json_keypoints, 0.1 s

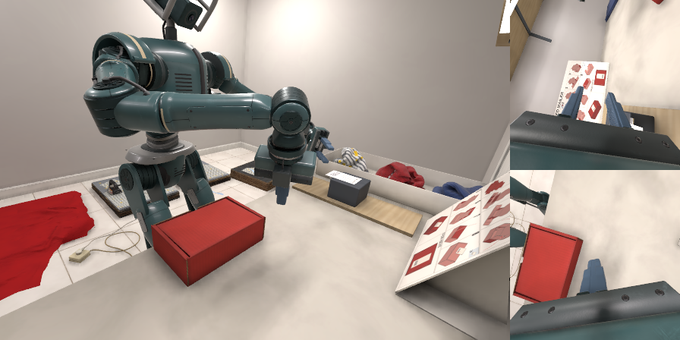R 559 -257 979, -7 34 -94, 98 20 -1, 0. L 591 146 980, 58 -80 -18, -19 9 -98, 42. Base. Camera 689 -709 1223, -37 85 -37, 90 43 7
{"right": {"points": [568.2, -298.0, 1091.1, 549.5, -259.3, 978.6, 569.1, -255.4, 978.5]}, "left": {"points": [522.1, 241.2, 1002.0, 585.5, 148.4, 949.9, 597.1, 143.0, 1010.3]}, "base": [0.0, 0.0, 0.000]}

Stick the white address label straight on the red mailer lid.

{"right": {"points": [567.7, -298.6, 1091.1, 549.2, -259.8, 978.6, 568.8, -255.9, 978.5]}, "left": {"points": [522.1, 240.7, 1001.9, 585.5, 147.9, 949.7, 597.2, 142.5, 1010.2]}, "base": [4.3, 24.8, 0.049]}
